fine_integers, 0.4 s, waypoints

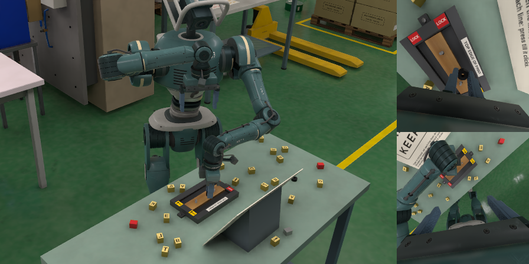R 349 -51 369, 0 0 -100, 0 -100 0, 110. L 464 -23 63, 0 0 -100, 99 -17 0, 22. Base. Camera 1758 -499 1163, -81 26 -52, 27 96 6
34910,-5109,36912,-31410,14,0,11000,46382,-2292,6293,-24014,-20250,76,2225,0,0,0

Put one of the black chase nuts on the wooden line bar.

34889,-5095,36901,-31405,14,-3,11000,46224,-7149,5507,-21989,-22553,165,1394,-18,-13,1
